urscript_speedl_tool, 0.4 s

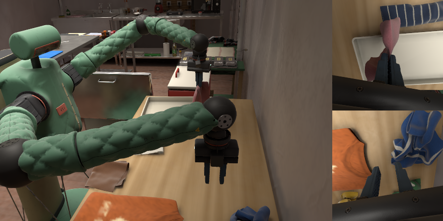R 113 524 589, -1 100 0, 100 1 -9, 29. L 145 513 1279, 0 100 -1, -92 0 40, 3. Base. Camera 746, -2 46 89, 100 4 0

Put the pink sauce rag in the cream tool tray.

speedl(in_tool([0.001, 0.000, 0.000, 0.00, 0.00, 0.00]), a=5) # right
rq_move(188) # right
speedl(in_tool([-0.169, 0.051, 0.033, 0.00, 0.00, -0.52]), a=5) # left
rq_move(255) # left
set_base([0.000, 0.000, 0.000])
